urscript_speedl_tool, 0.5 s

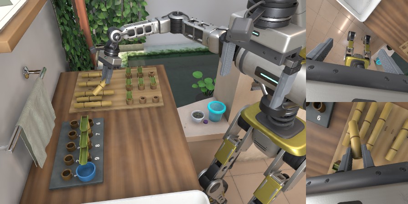R -227 630 928, -28 93 -26, -67 1 74, 23. L 176 268 374, 0 100 0, -53 0 85, 110. Base. Camera 748, -1 64 77, 100 2 0

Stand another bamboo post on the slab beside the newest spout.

speedl(in_tool([0.039, -0.090, -0.019, 0.15, -0.44, -0.55]), a=5) # right
rq_move(232) # right
speedl(in_tool([0.000, 0.000, 0.000, 0.00, 0.00, 0.00]), a=5) # left
rq_move(0) # left
set_base([0.000, 0.000, 0.000])
